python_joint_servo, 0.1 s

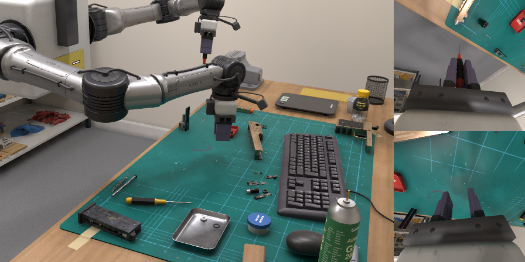R joints 82 14 -80 71 81 -95 34, 614 -42 78, 0 0 -100, 39 -92 0, 34. L joints 97 75 -81 117 106 -97 64, 417 369 204, 0 -17 -99, 34 -93 16, 14. Torso joints 327. Base. Camera 919 -1139 554, -30 87 -38, 94 34 5
right.servo_j([1.436, 0.244, -1.404, 1.244, 1.407, -1.657, 0.586])
right.gripper.move(0.034)
left.servo_j([1.695, 1.315, -1.410, 2.036, 1.853, -1.687, 1.116])
left.gripper.move(0.014)
torso.move(0.327)
base.move(0.000, 0.000, 0.000)

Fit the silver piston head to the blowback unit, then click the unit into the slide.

right.servo_j([1.434, 0.354, -1.400, 1.273, 1.413, -1.652, 0.311])
left.servo_j([1.694, 1.315, -1.411, 2.036, 1.851, -1.686, 1.115])
left.gripper.move(0.000)
torso.move(0.328)
